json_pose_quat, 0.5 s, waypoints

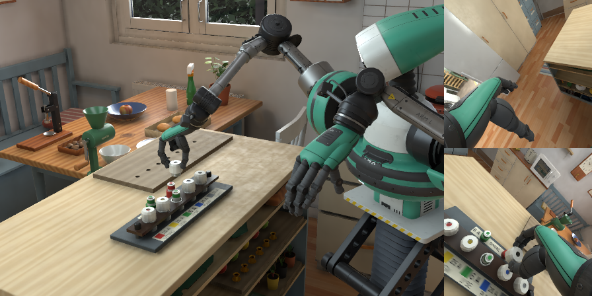R 444 -440 137, -2 0 -100, 61 -79 -1, 31, tips 15 21 124, 24 67 125, 7 67 126, -10 43 56, -22 42 51. L 443 171 298, 0 0 -100, -100 0 0, 96, tips 15 12 123, 21 -106 124, 4 -106 125, -13 -107 122, -28 -104 102. Base. Camera 1019 828 747, -46 -80 -38, -86 51 -2
{"right": {"position": [0.444, -0.440, 0.137], "rotation": [0.001, -0.947, -0.321, 0.008], "gripper": 0.031, "thumb": [0.015, 0.021, 0.124], "index": [0.024, 0.067, 0.125], "middle": [0.007, 0.067, 0.126], "ring": [-0.010, 0.043, 0.056], "little": [-0.022, 0.042, 0.051]}, "left": {"position": [0.443, 0.171, 0.298], "rotation": [0.000, -0.707, 0.707, 0.000], "gripper": 0.096, "thumb": [0.015, 0.012, 0.123], "index": [0.021, -0.106, 0.124], "middle": [0.004, -0.106, 0.125], "ring": [-0.013, -0.107, 0.122], "little": [-0.028, -0.104, 0.102]}, "base": [0.000, 0.000, 0.000]}

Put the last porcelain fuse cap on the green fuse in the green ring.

{"right": {"position": [0.461, -0.402, 0.120], "rotation": [0.003, -0.875, -0.485, 0.003], "gripper": 0.016, "thumb": [0.016, 0.038, 0.121], "index": [0.023, 0.059, 0.123], "middle": [0.006, 0.057, 0.123], "ring": [-0.010, 0.044, 0.055], "little": [-0.021, 0.041, 0.051]}}
